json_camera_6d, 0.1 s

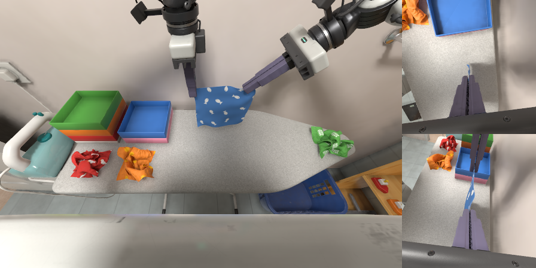R 143 -141 405, -68 38 63, 0 -85 52, 2. L -26 -132 420, 7 52 85, 1 -85 52, 2. Base. Head 0 55. Camera 1343, 0 -57 -82
{"right": {"position": [0.143, -0.141, 0.405], "rotation": [-0.735, -0.353, -0.579, 0.000, -0.854, 0.521], "gripper": 0.002}, "left": {"position": [-0.026, -0.132, 0.420], "rotation": [-0.998, 0.031, 0.062, 0.006, -0.851, 0.524], "gripper": 0.002}, "base": [0.000, 0.000, 0.000], "head": [0.001, 0.959]}

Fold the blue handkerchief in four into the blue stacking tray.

{"right": {"position": [0.145, -0.120, 0.410], "rotation": [-0.735, -0.333, -0.591, 0.000, -0.871, 0.491], "gripper": 0.000}, "left": {"position": [-0.026, -0.111, 0.426], "rotation": [-0.998, 0.029, 0.063, 0.006, -0.869, 0.494], "gripper": 0.000}, "base": [0.000, 0.000, 0.000], "head": [-0.001, 0.958]}
